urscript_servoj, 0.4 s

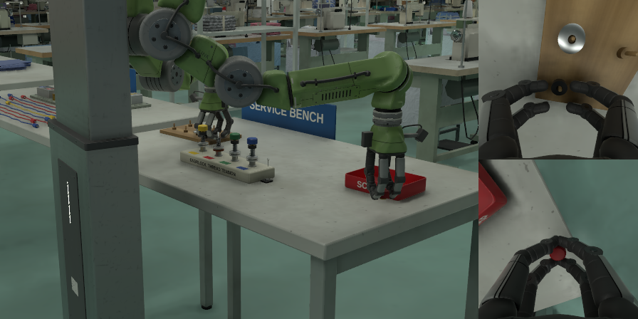R joints 28 -34 78 55 137 123 -144, 394 -367 875, 0 0 -100, -29 -96 0, 0, tips 19 -3 146, 18 4 146, -18 2 146, -18 -4 146. L joints 35 -10 48 61 42 -122 -149, 415 435 833, 0 0 -100, 91 42 0, 29, tips 18 23 131, 18 -22 130, -18 -20 130, -18 20 130. Torso joints 765. Base. Camera -567 -1415 1313, 49 84 -25, 86 -50 0
servoj([0.4966, -0.5891, 1.3532, 0.9611, 2.3989, 2.1421, -2.5099]) # right
rq_move(255) # right
set_thumb([0.019, -0.003, 0.146]) # right
set_index([0.018, 0.004, 0.146]) # right
set_middle([-0.018, 0.002, 0.146]) # right
set_ring([-0.018, -0.004, 0.146]) # right
servoj([0.6159, -0.1742, 0.8346, 1.0584, 0.7320, -2.1287, -2.5943]) # left
rq_move(197) # left
set_thumb([0.018, 0.023, 0.131]) # left
set_index([0.018, -0.022, 0.130]) # left
set_middle([-0.018, -0.020, 0.130]) # left
set_ring([-0.018, 0.020, 0.130]) # left
set_torso([0.765])
set_base([0.000, 0.000, 0.0000])

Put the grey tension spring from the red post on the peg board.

set_thumb([0.018, 0.003, 0.143]) # right
set_index([0.018, -0.005, 0.142]) # right
set_middle([-0.018, -0.005, 0.142]) # right
set_ring([-0.018, 0.005, 0.142]) # right
servoj([0.5939, -0.2332, 0.9542, 1.0821, 0.8150, -2.2633, -2.5075]) # left
rq_move(210) # left
set_thumb([0.018, 0.020, 0.130]) # left
set_index([0.018, -0.020, 0.129]) # left
set_middle([-0.018, -0.019, 0.130]) # left
set_ring([-0.018, 0.019, 0.130]) # left
